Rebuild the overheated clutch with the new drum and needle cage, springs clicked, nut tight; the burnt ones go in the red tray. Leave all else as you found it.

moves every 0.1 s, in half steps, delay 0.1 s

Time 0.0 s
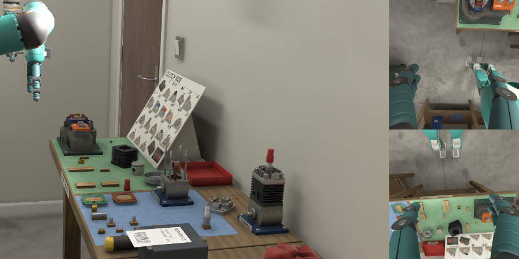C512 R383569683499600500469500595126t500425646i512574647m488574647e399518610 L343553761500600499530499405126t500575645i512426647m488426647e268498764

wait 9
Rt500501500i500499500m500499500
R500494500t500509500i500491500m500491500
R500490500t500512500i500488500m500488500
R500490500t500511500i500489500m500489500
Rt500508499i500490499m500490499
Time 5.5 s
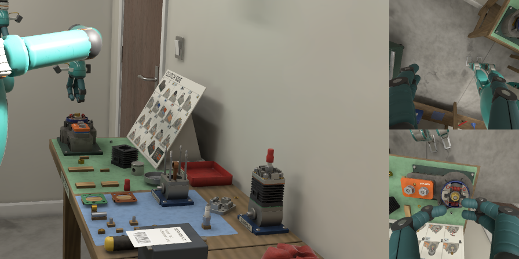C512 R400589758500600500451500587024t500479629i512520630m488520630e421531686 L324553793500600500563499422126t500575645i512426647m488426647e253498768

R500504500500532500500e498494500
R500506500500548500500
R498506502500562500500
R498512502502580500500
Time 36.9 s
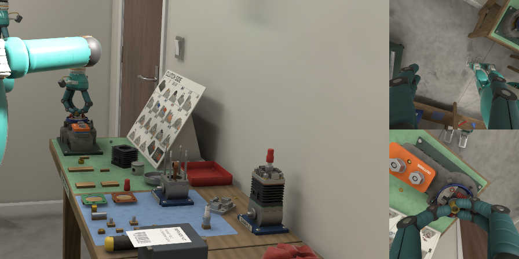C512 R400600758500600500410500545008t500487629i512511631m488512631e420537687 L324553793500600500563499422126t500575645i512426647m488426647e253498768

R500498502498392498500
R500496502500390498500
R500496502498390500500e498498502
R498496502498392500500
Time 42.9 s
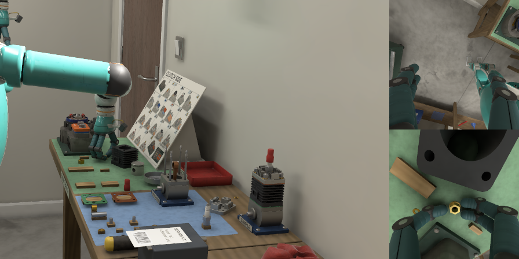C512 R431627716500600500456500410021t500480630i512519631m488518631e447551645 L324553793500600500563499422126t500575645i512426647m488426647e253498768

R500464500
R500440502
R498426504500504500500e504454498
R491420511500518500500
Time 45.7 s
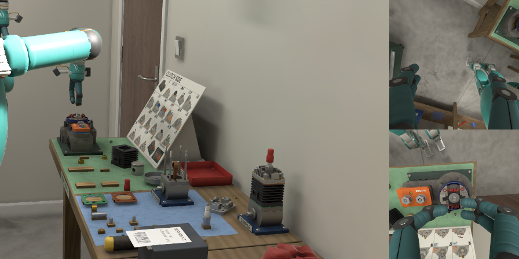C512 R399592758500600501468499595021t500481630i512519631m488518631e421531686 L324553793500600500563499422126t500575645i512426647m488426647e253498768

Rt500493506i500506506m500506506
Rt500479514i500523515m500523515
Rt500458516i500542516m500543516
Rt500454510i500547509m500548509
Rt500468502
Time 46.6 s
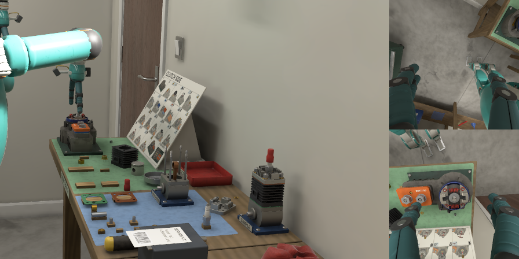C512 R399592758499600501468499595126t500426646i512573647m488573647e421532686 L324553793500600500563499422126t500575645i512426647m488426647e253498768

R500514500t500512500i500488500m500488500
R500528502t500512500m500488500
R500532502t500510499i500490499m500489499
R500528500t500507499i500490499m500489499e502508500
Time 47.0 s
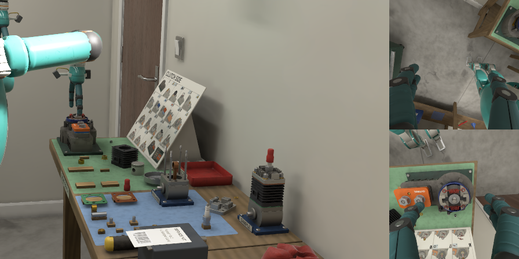C512 R399595758500600501468498595111t500436646i512564647m488563647e421533686 L324553793500600500563499422126t500575645i512426647m488426647e253498768

R500522500t500505500i500489500m500489500
R500516500t500505500i500488500m500488500
Rt500506500i500495500m500494500
Rt500508500i500496500m500495500
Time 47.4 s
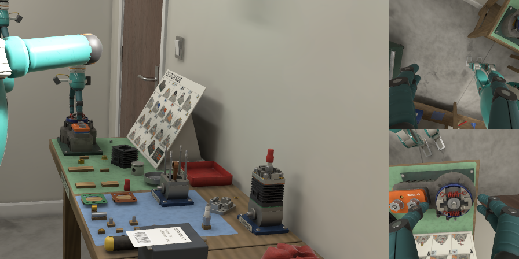C512 R400600758499600501468498595091t500443646i512551647m488550647e421535686 L324553793500600500563499422126t500575645i512426647m488426647e253498768

Rt500508500i500496500m500497500
Rt500502500i500495500m500495500
Rt500502500i500495500m500495500
Rt500502500i500495500m500495500
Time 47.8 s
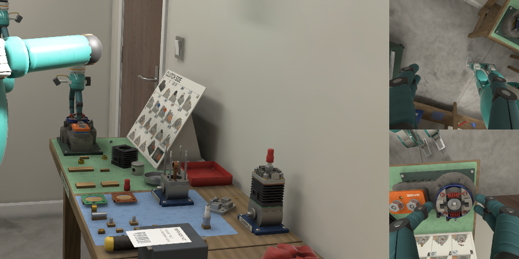C512 R399600758499600501468498595078t500451646i512546647m488545646e421535686 L324553793500600500563499422126t500575645i512426647m488426647e253498768

Rt500504500i500495500m500495500
Rt500504500i500495500m500495500
Rt500504500i500495500m500495500
Rt500504500i500495500m500495500
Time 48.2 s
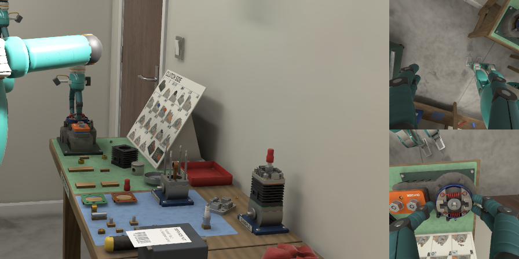C512 R399600758499600501468498595070t500454646i512541647m488540646e421535686 L324553793500600500563499422126t500575645i512426647m488426647e253498768

Rt500505500i500495500m500501500
Rt500505500i500500499m500501500
Rt500500499i500499500m500499500
Rt500508499i500493499m500492499
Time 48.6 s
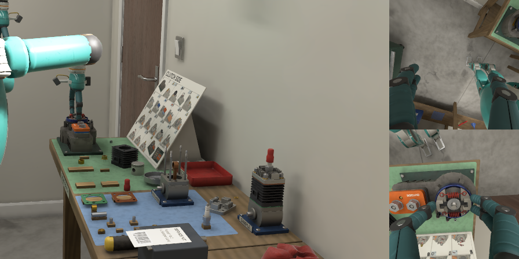C512 R399600758499600501468498595064t500458646i512538647m488539647e421535686 L324553793500600500563499422126t500575645i512426647m488426647e253498768

Rt500516498i500485498m500486498
Rt500523496i500481497m500481497
R500502500i500483497m500483497
Rt500523495i500481497m500481497
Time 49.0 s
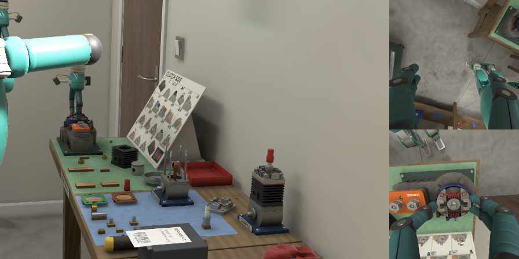C512 R399600758499600502468498595058t500461645i512536646m488536646e421535686 L324553793500600500563499422126t500575645i512426647m488426647e253498768

Ri500481496
hold
hold
hold
R500500500
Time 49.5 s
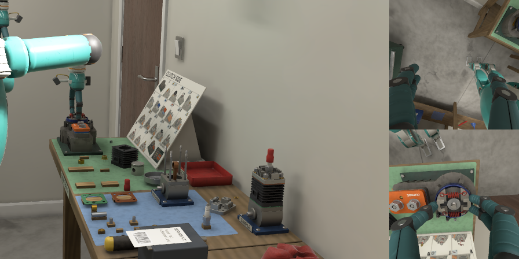C512 R399600759499600501468498595058t500461645i512535646m488536646e421535686 L324553793500600500563499422126t500575645i512426647m488426647e253498768

hold
hold
hold
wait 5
R500494500
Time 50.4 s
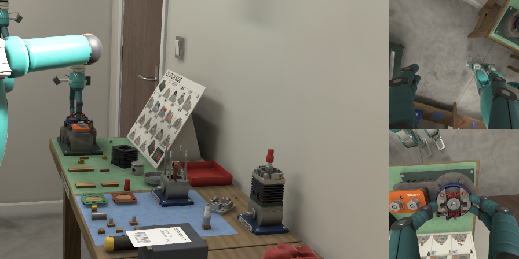C512 R399600759500600501468499595057t500461645i512535646m488536647e421535686 L324553793500600500563499422126t500575645i512426647m488426647e253498768

R500488500
R500484500
R500480500
R500472500
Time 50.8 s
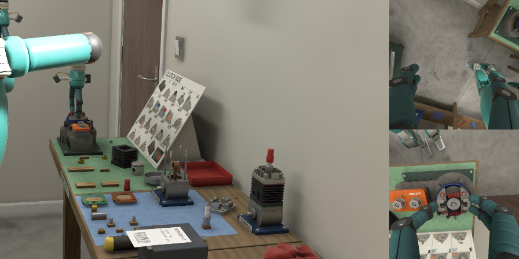C512 R399597759500600501468499595057t500461645i512535646m488535647e421534686 L324553793500600500563499422126t500575645i512426647m488426647e253498768

R502460500
R506442500
R516434497
R553466492
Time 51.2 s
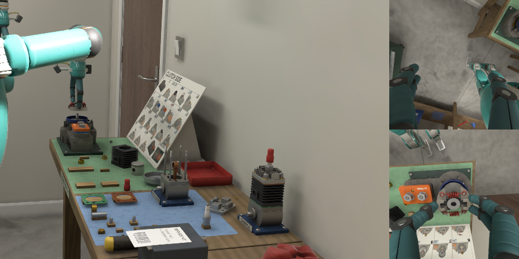C512 R400587759500600502468498595057t500461645i512535646m488535647e421530686 L324553793500600500563499422126t500575645i512426647m488426647e253498768

R591506488
R611538483e534520472
R611552483
R601566487
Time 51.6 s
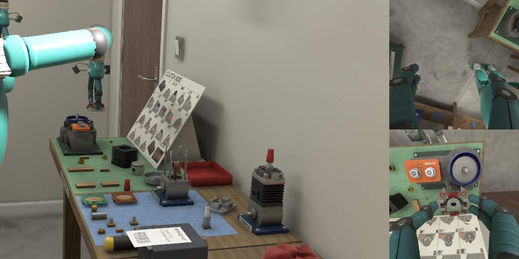C512 R420590756499600501468498595057t500461645i512535646m488535647e426530681 L324553793500600500563499422126t500575645i512426647m488426647e253498768

R587578488t500523495
R575582489
R561578490
R540570495
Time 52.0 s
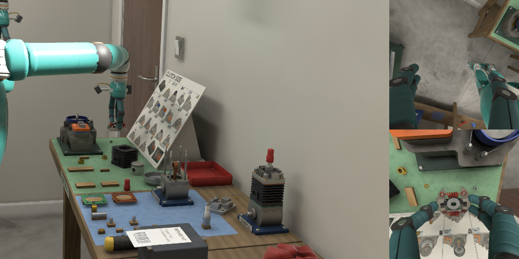C512 R437607753499600502468498595057t500461645i512535646m488535647e429540679 L324553793500600500563499422126t500575645i512426647m488426647e253498768

R520556497
R506538500
R502524500
R498516500
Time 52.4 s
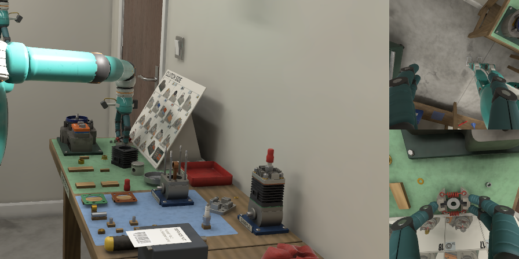C512 R442618753499600502468498595057t500461645i512535646m488535647e428548679 L324553793500600500563499422126t500575645i512426647m488426647e253498768

R498510500
R500508500
R500506500
R500504500
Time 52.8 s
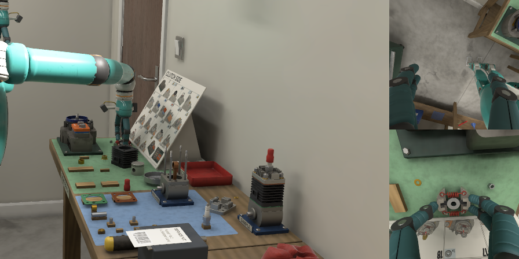C512 R442620753499600502468498595057t500461645i512535646m488535647e427549680 L324553793500600500563499422126t500575645i512426647m488426647e253498768

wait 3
Rt500517497i500487498m500487498
Rt500506499i500495499m500495499
Rt500499500i500501500m500501500
Rt500498500i500502500m500502500
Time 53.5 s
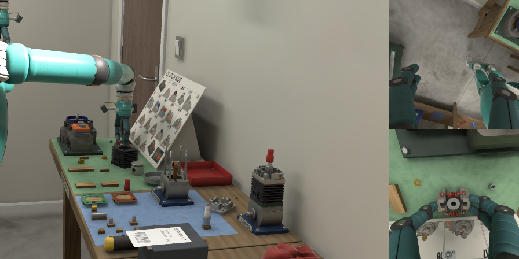C512 R441621753499600502468498595058t500460645i512535647m488535647e427550680 L324553793500600500563499422126t500575645i512426647m488426647e253498768

Rt500497500i500503500m500503500
R500500500t500497500i500504500m500504500
Rt500493500i500508500m500508500
Rt500495500
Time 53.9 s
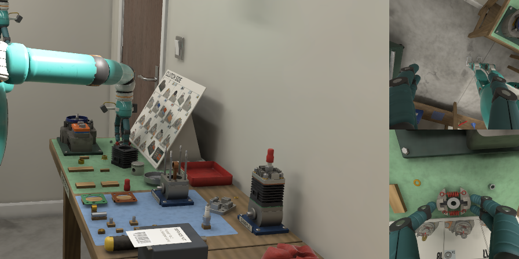C512 R441621753499600502468498595065t500457645i512539647m488539647e427550680 L324553793500600500563499422126t500575645i512426647m488426647e253498768

Rt500498500
hold
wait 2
R500484500
R498468500500502500500e506474498
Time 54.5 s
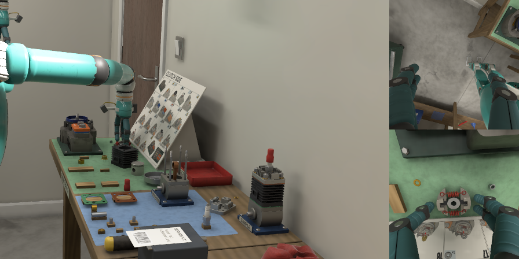C512 R441621753499600502468498595075t500453645i512545647m488545647e427550680 L324553793500600500563499422126t500575645i512426647m488426647e253498768

R488450503500506500500
R472442504500512500500t500496500i500505500m500504500
R445440508500522500500t500494500i500507500m500507500
R419442511500532500500t500494500
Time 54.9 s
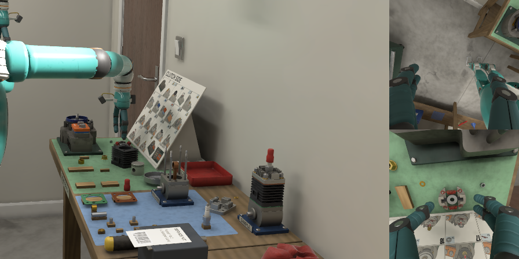C512 R439611753500600502472498596076t500453645i512545647m488546647e429543679 L324553793500600500563499422126t500575645i512426647m488426647e253498768

R405444514500538502500i500504500
R403444513502542502500
R403452513500542500500e479464519
R405462514500540500500e472466524
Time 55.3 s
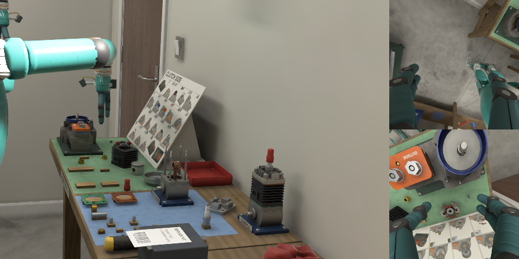C512 R420599756500600502498498600087t500447645i512551647m488551647e427536680 L324553793500600499563499422126t500575645i512426647m488426647e253498768

R415474512500536502500e472478522
R433486510500530502500e477488518
R458504505500518502500e483500513
R478518503500508500500
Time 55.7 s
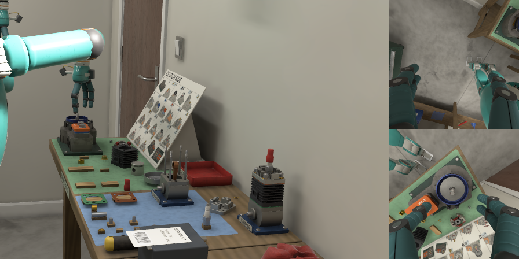C512 R402593758501600502525498597088t500447645i512552647m488552647e422531685 L324553793500600500563499422126t500575645i512426647m488426647e253498768

R494514502
hold
hold
hold
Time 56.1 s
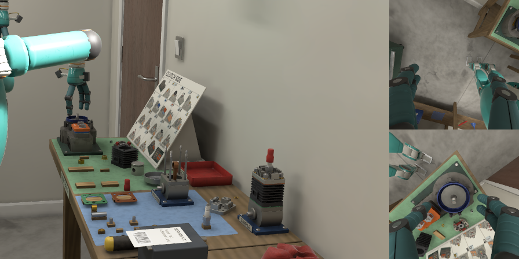C512 R399595759501600502528498596088t500447645i512552647m488552647e420532686 L324553793500600500563499422126t500575645i512426647m488426647e253498768

hold
R500514500t500501500i500499500m500499500
R500526498
R500528498
R500520500t500505500i500496500m500496500
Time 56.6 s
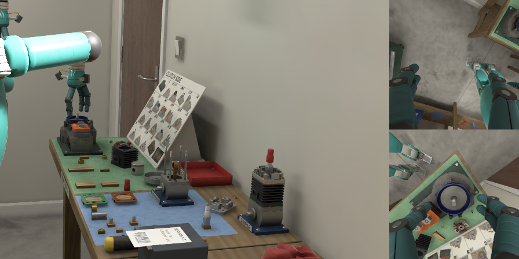C512 R399598758501600502528498596087t500448645i512551647m488551647e421534686 L324553793500600500563499422126t500575645i512426647m488426647e253498768

R500518500i500495500m500495500
R500514500i500495500
R500508500t500502500i500495500m500495500
Rt500502500i500495500m500495500
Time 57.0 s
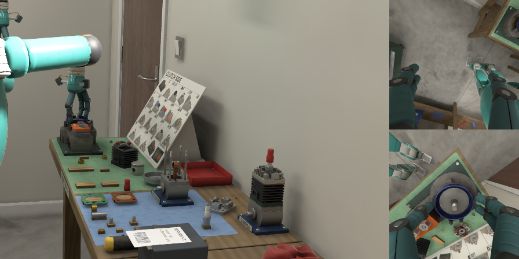C512 R399602758501600502528498596078t500452645i512547647m488547647e421536686 L324553793500600500563499422126t500575645i512426647m488426647e253498768

R500502500i500495500m500495500
Rt500503500i500495500m500495500
Rt500504500i500499500m500499500
R500500500t500503500i500498500m500498500
Rt500509500i500493500m500493500
Rt500516499i500487499m500487499
Rt500517499i500487499m500487499
Rt500518498i500485498m500485498
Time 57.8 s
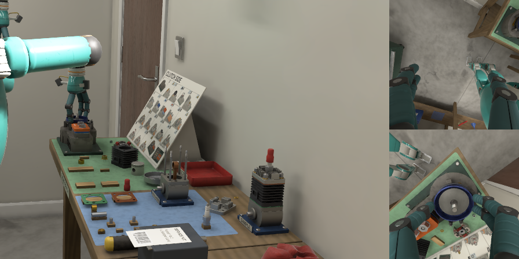C512 R399602758501600502528498596069t500455646i512541647m488542647e421536686 L324553793500600500563499422126t500575645i512426647m488426647e253498768

R500498500
R500490500
R500480500
R500470500
R500464500
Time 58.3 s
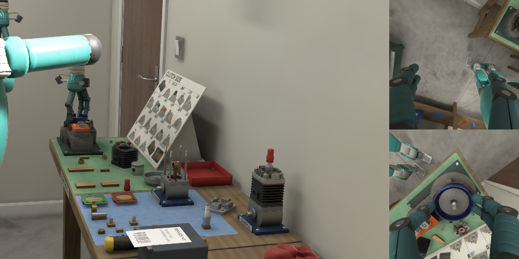C512 R399600758501600502528498596069t500455646i512541647m488541647e421535686 L324553793500600500563499422126t500575645i512426647m488426647e253498768

R500450500
R500438494500502502500
R512442469500510500500e526460472
R524460437500520500500e550466447
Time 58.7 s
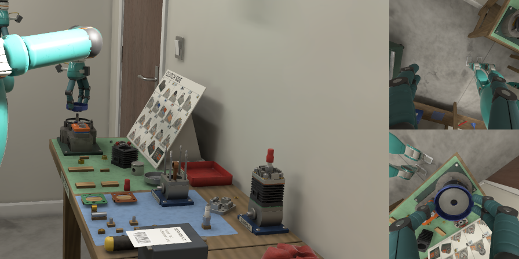C512 R400589757500600502529498596069t500455646i512541647m488541647e421530685 L324553793500600500563499422126t500575645i512426647m488426647e253498768

R536490410500528500500e569482424
R543514393500532502500e574496407
R546528387500534502500e571506401
R546526387500534502500e561504396
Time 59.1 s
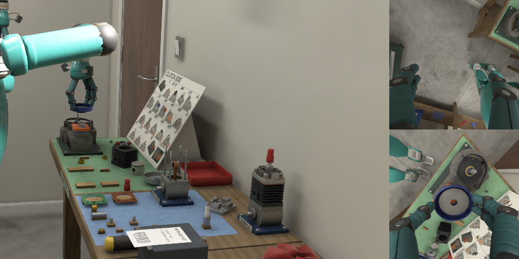C512 R408588737501600502549498587069t500455646i512541647m488541647e434526670 L324553793500600499563499422126t500575645i512426647m488426647e253498768

R542530387498534502500e551506397
R544530387498534500500e543506393
R544534387498534500500e533508390
R544536389498534502500e526508387
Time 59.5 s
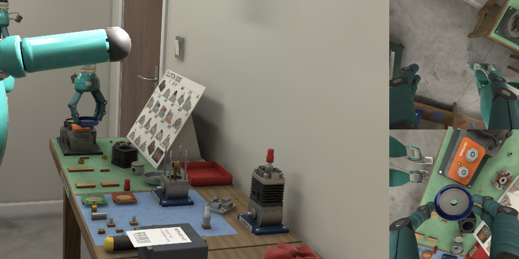C512 R417594713502600502569498572069t500455646i512541647m488541647e446527647 L324553793501600499563499422126t500575645i512426647m488426647e253499768

R544536389500532502500e516506385
R544538389500532500500
R544538389498534500500
R543538391498534500500
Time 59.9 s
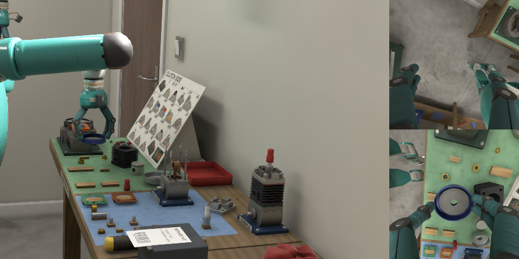C512 R427602689502600502585498553069t500455646i512541647m488541647e450529622 L324553793501600499563499422126t500575645i512426647m488426647e253499769

R539538400500530500500
R534538412500528500500
R522544443498516500500
R510548475498506500500
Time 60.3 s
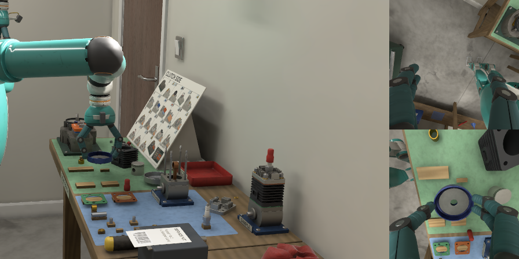C512 R435611669502600501594498533069t500455646i512541647m488541647e446530599 L324553793501600499563499422126t500575645i512426647m488426647e253499769

R502540494
R502528500
R500518502
R500514500
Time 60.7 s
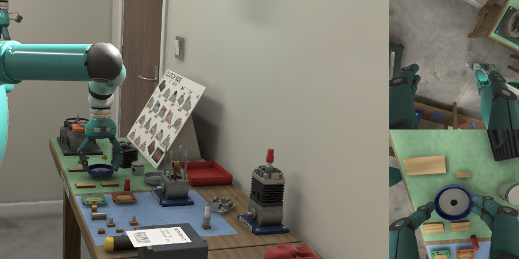C512 R435619667502600500595498532069t500455646i512541647m488541647e446534598 L324553793500600500563499422126t500575645i512426647m488426647e253499768

hold
R500502500
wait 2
R500504500t500509499i500493499m500493499
Rt500501500i500499500m500500501
Rt500499500i500502500m500502500
Rt500498500i500503500m500503500
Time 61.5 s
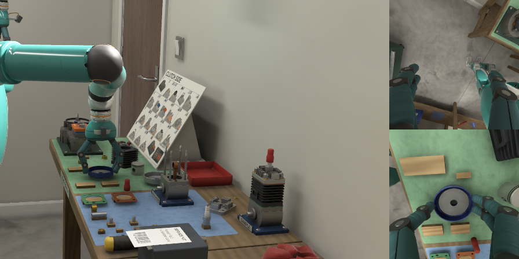C512 R436620667502600501595498532070t500454645i512541646m488542647e447535598 L324553793500600499563499422126t500575645i512426647m488426647e253499768

Rt500497500i500504500m500503500
Rt500494500i500507500m500506500
Rt500495500
Rt500498500i500504500
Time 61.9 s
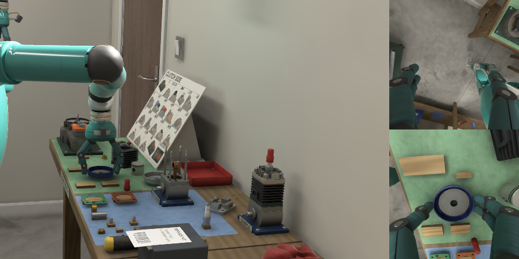C512 R436621667502600500595498532078t500451645i512546647m488546647e447535599 L324553793500600500563499422126t500575645i512426647m488426647e253499768

Rt500501500
hold
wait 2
R500500500496500500500e503494512
R500500502488500497500
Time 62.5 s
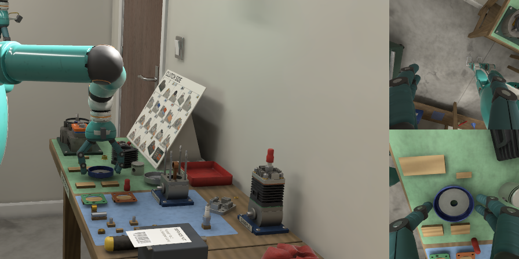C512 R435621667502600500595498532083t500449645i512549647m488549647e447535599 L324553793500600500563499422126t500575645i512426647m488426647e253499768

R498500506476500492500
R498502506467500490500
R498504506459500487500
R497504508451502485500
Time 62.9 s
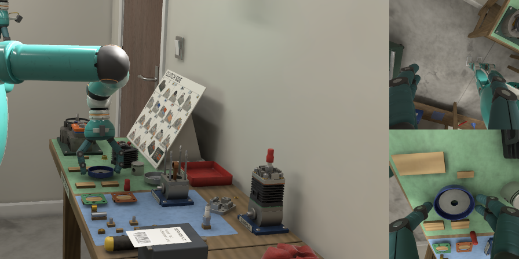C512 R435621668507598481595499532083t500449645i512549647m488549647e449536609 L324553793500600500563499422126t500575645i512426647m488426647e253499769

R497506508449502483500
R497504508455500485500
R500504506467500490500t500506500i500495500m500495500
R500504502476500492500
